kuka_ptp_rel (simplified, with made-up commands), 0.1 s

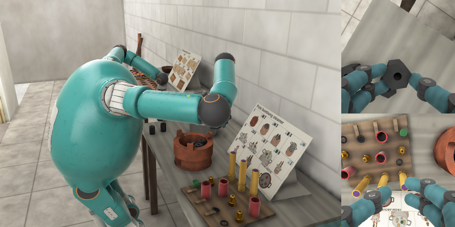R joints 85 76 -45 118 101 -103 -27, 417 -243 313, 0 2 -100, 0 100 2, 16, tips 0 -17 145, 12 16 147, -12 15 146. L joints 61 96 -67 123 -108 75 77, 355 433 110, -1 25 -97, 89 45 11, 24, tips 0 21 145, 12 -22 147, -12 -18 146. Torso joints 443. Base. Camera -86 -1190 769, 28 89 -37, 95 -31 -2

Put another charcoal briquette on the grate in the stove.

R: GRIP(16.0)
L: PTP_REL {A1 1.75, A2 -2.30, A3 0.99, A4 1.60, A5 0.36, A6 3.29, A7 1.15}
L: GRIP(9.3)
L: SET_thumb({thumb_x 0.0, thumb_y -1.6, thumb_z -0.7})
L: SET_index({index_x 0.0, index_y 1.4, index_z -0.5})
L: SET_middle({middle_x 0.0, middle_y 1.0, middle_z 0.0})
